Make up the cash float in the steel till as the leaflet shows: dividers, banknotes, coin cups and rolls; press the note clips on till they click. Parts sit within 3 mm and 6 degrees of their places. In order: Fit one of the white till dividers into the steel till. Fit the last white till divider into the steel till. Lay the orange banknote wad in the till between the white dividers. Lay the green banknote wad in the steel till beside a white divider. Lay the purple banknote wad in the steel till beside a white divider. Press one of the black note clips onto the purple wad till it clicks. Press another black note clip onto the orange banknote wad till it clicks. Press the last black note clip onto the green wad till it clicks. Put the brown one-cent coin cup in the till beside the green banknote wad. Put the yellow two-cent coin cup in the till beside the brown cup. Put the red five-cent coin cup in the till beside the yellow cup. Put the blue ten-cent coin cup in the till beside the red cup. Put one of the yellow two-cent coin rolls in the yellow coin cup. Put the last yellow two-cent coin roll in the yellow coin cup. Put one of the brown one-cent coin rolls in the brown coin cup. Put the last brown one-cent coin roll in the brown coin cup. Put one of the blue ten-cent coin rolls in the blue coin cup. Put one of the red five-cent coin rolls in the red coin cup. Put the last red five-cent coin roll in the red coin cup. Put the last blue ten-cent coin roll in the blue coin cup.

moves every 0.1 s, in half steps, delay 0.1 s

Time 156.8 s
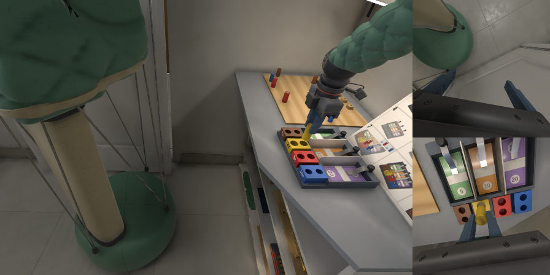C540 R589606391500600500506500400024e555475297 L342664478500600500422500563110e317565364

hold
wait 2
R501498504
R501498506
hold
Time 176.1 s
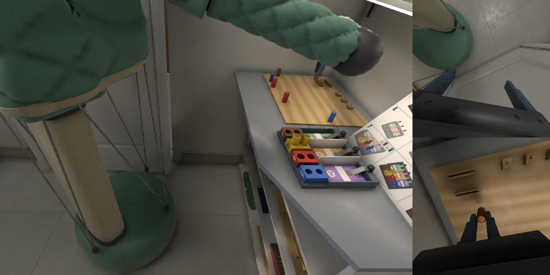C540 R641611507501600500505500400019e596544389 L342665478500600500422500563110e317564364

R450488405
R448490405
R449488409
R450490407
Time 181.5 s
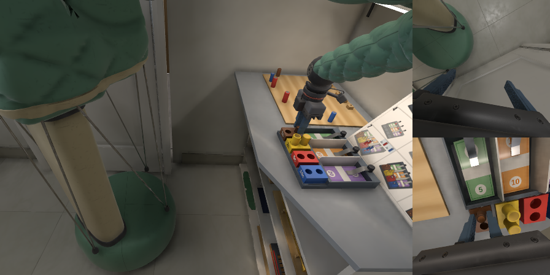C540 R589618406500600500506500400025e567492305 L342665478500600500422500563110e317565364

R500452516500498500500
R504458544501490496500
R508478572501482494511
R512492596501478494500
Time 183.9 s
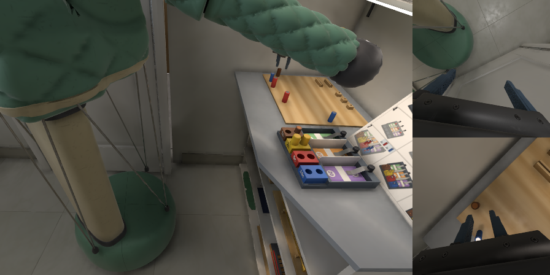C540 R604612532516595528588500452036e594550391 L342665478500600500422500563110e317565364

R501496531504492499500
R497496515502496500500
hold
hold
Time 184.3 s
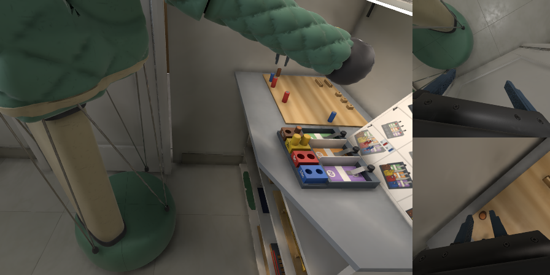C540 R604612536515594531590500456036e594551395 L342665478500600500422500563110e317564364

hold
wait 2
R497496497
R495496497
hold
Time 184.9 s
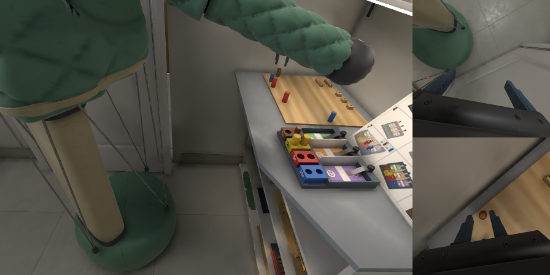C540 R604612536515594531590500456036e594551394 L342665478500600500422500563110e317565364

hold
hold
R498496500489490505500
R498498498477482509500
R498498498472478511500
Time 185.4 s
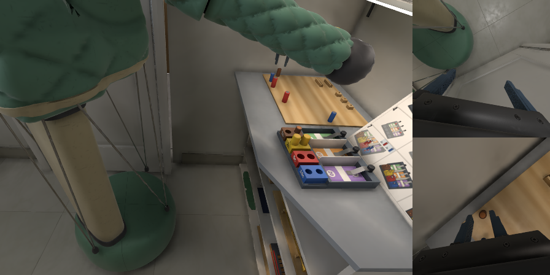C540 R604612536511596526592500460036e594550398 L342665478500600500422500563110e317565364

R498498498470476511500
R500496498469476509500
R499498496473480506500
R500510498482488504500e498494535
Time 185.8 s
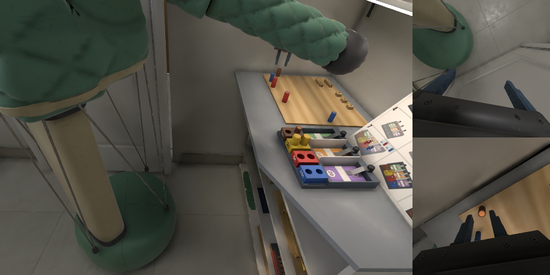C540 R604613536501600506597500476036e594548409 L342665478500600500422500563110e317564364

R500522498e498502517
R498526498
R496522499
R496516501
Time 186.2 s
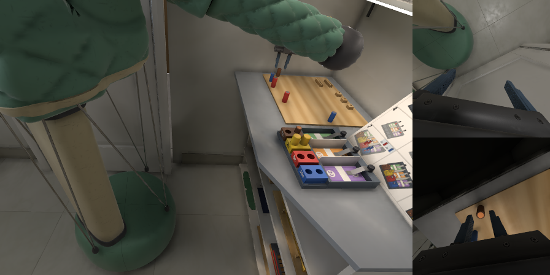C540 R604618535500600500598500480036e593549411 L342665478500600500422500563110e317564364

R498510500
R498504500
hold
hold
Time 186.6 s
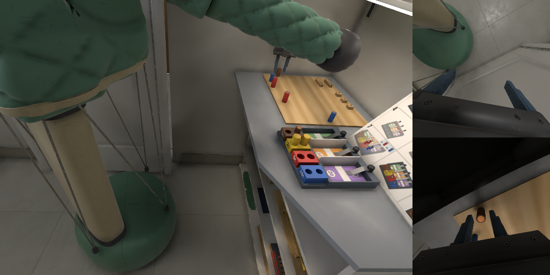C540 R604621535500600500598500480036e593549411 L342665478500600500422500563110e317564364

R498496498500500498464
hold
hold
hold
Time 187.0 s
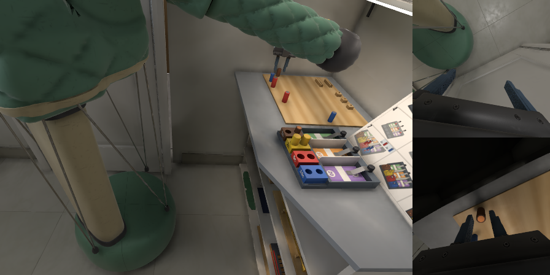C540 R604621535501600500598500480020e593549411 L342665478500600500422500563110e317564364

R498496500
hold
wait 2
R496474493
R494456481500502500500
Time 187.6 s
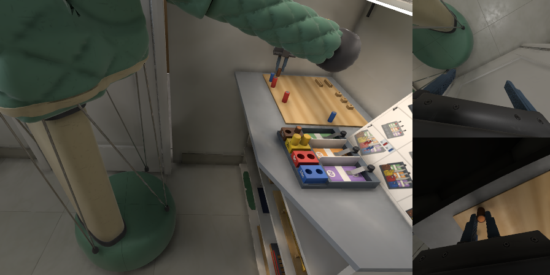C540 R604619535501600500598499480019e593549410 L342665478500600500422500563110e317565364

R490456455500508500500
R484466428500514500500
R482472410500516502500e509482414
R479476400500516502500e507478404
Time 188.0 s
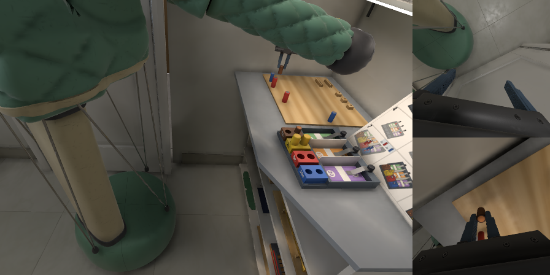C540 R601612521501600501596500471019e596545396 L342665478500600500422500563110e317564364

R478478396500518500500e503478403
R479480398498518500500e499476404
R479478398498518502500
R479478398498518502500
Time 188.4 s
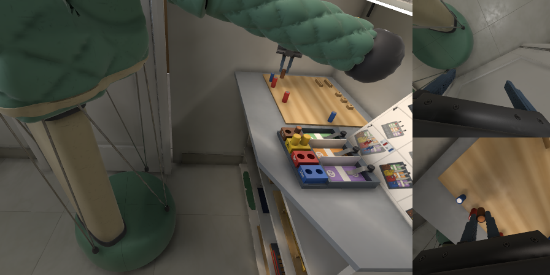C540 R597608499500600500591500459019e595539375 L342665478500600500422500563110e317565364

R478478396500518500500
R479478400500518500500
R478482396500518500500
R479486398498518502500
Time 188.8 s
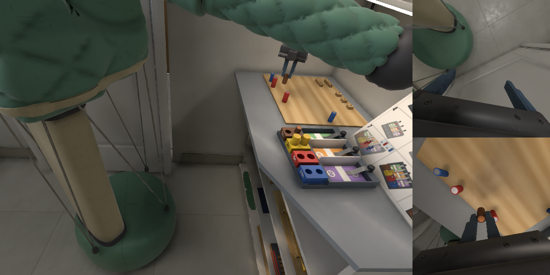C540 R593604477501600501585500447019e592532353 L342665478500600500422500563110e317565364

R478490396498518502500
R481494398500518500500
R480496396500518500500
R478496396498518500500
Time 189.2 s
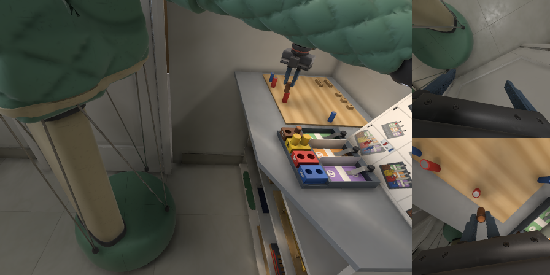C540 R590603458500600501578500438019e587524337 L342665478500600500422500563110e317565364

R478496396498518500500
R479496398500518500500
R479496398500518500500
R478496396500518500500
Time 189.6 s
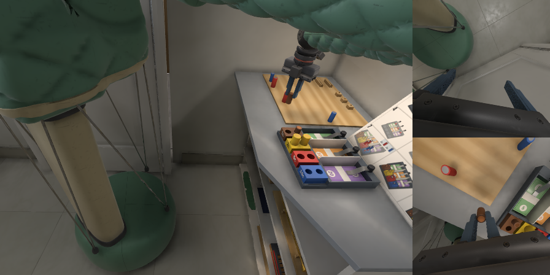C540 R585603432501600500568500426019e576506315 L342665478500600500422500563110e317565364

R480496402500516502500e443428431
R483494406500516500500
R485494423500514500500
R485496436498512500500
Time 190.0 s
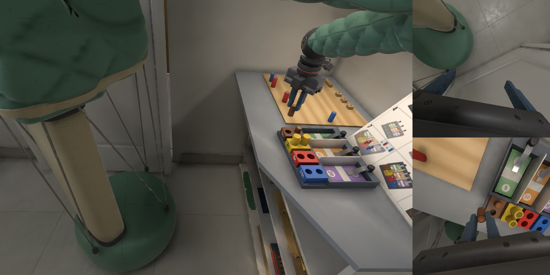C540 R581603412500600501558500419019e564491302 L342665478500600500422500563110e317565364

R490498457498508500500
R496498474
R497498488
hold
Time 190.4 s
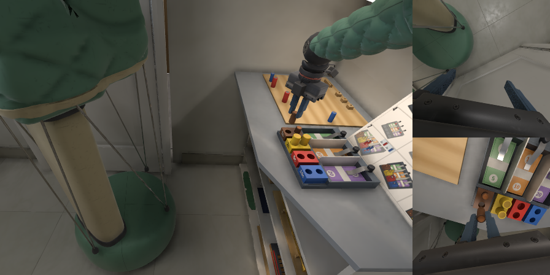C540 R580603405500600500555500417019e560486299 L342665478500600500422500563110e317565364

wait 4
R501498504
R503498505
R501498504
hold
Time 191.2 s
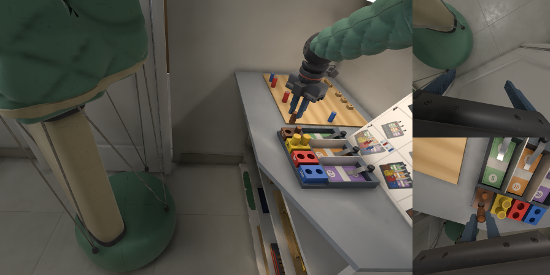C540 R580603406500600500556500417019e560486299 L342665478500600500422500563110e317565364

hold
R500524500
R500548500
R500544500
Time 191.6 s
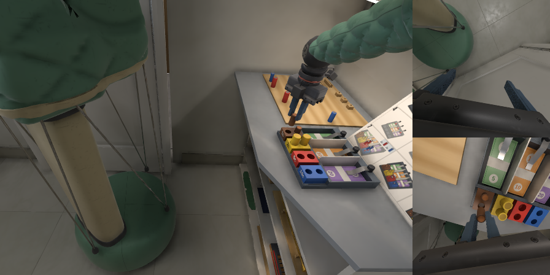C540 R580608406500600500556500417019e562488301 L342665478500600500422500563110e317565364

R498526500
R498516502
R498516502
R498520500
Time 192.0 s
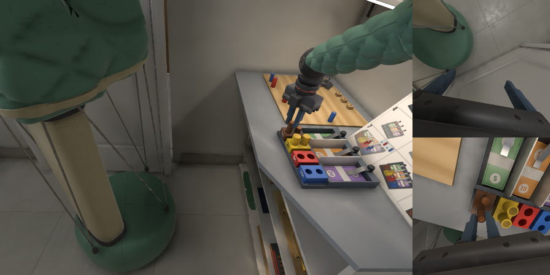C540 R580614406500600500556500417019e564490302 L342665478500600500422500563110e317565364

R498522500
R498518502
R498510502
hold
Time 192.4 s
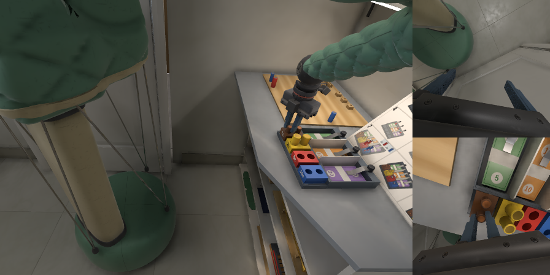C540 R580618405500600500556500417019e566492304 L342665478500600500422500563110e317565364

hold
hold
R498498502500502500510
R500498502500502500506
hold
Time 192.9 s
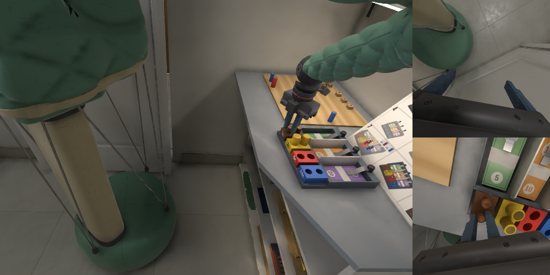C540 R580618405500600500555500416023e566492304 L342665478500600500422500563110e317565364

hold
R500486502
R503462503
R517454512
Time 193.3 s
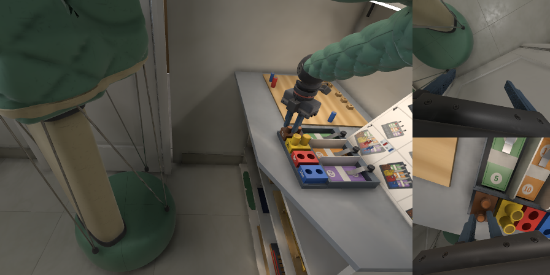C540 R581615406500600500555500416025e564491303 L342665478500600500422500563110e317565364

R539468526
R562486539500500500509
R581496549
R588502552
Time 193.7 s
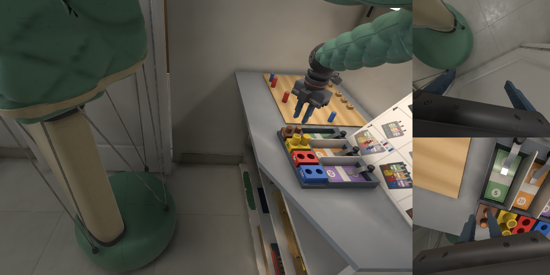C540 R593611413500600500555500416025e568496306 L342665478500600500422500563110e317565364

R588502554
R588500554
R588500552
R588500552
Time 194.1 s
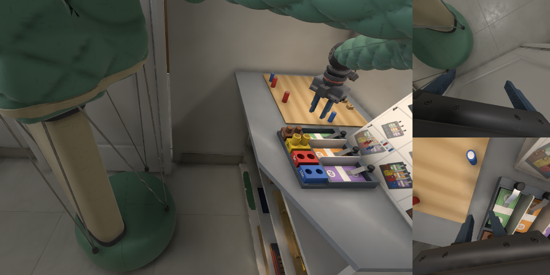C540 R613612424500600500555500416034e576507316 L342665478500600500422500563110e317565364

R583500549
R574498545
R562500537e524530542
R543498527e518518533
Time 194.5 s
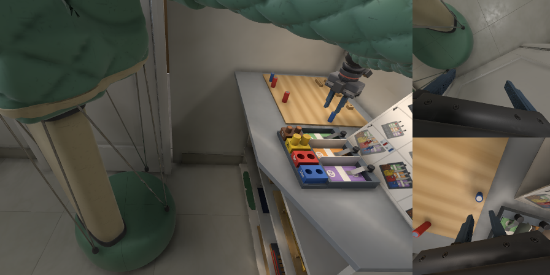C540 R630613434500600500555500416034e582516326 L342665478500600500422500563110e317565364

R529494520
R514496509
R505496503
hold
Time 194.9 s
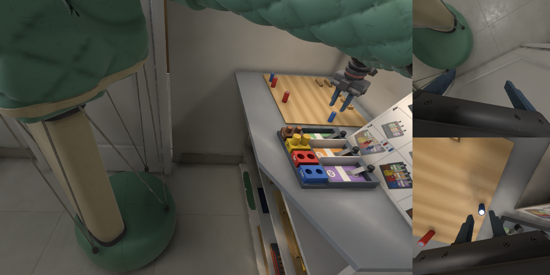C540 R634612437500600500555500416034e584518329 L342665478500600500422500563110e317565364

hold
hold
hold
R496496499
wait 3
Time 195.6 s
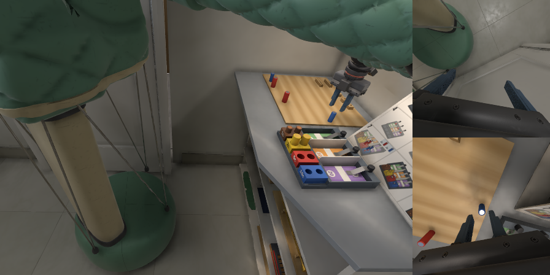C540 R634612437500600500555500416034e584517329 L342665478500600500422500563110e317565364

R498510498500498500500
R500524498
R500532498
R500530498
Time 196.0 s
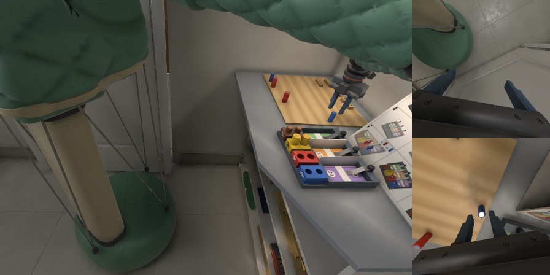C540 R634617436500600500556500417034e584519330 L342665478500600500422500563110e317565364

R498522498
R498512498500500500500
hold
hold
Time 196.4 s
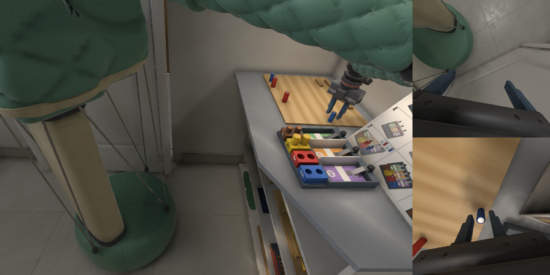C540 R635621436500600500556500417034e584520330 L342665478500600500422500563110e317565364

R496496501500500500466
hold
R498496500
hold
hold
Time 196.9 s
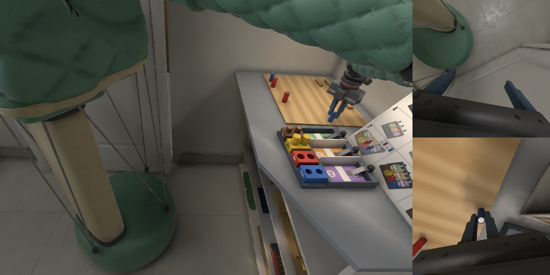C540 R634621436500600500556500417017e584521331 L342665478500600500422500563110e317565364

hold
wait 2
R494474493
R488452484
R474448459
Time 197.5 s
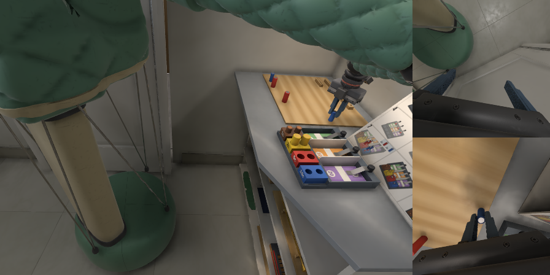C540 R634618435500600500556500417017e584520330 L342665478500600500422500563110e317565364

R459458436
R450464417
R447468412
R447474412
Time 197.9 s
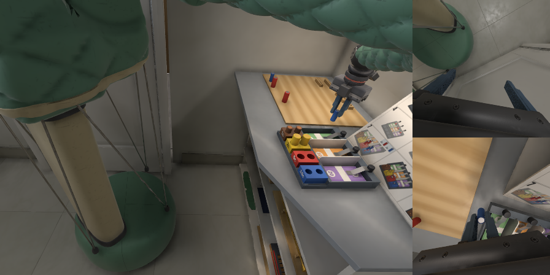C540 R624609418500600500556500417017e575505314 L342665478500600500422500563110e317565364

R447478412e446434434
R447480410
R447484410
R447490410
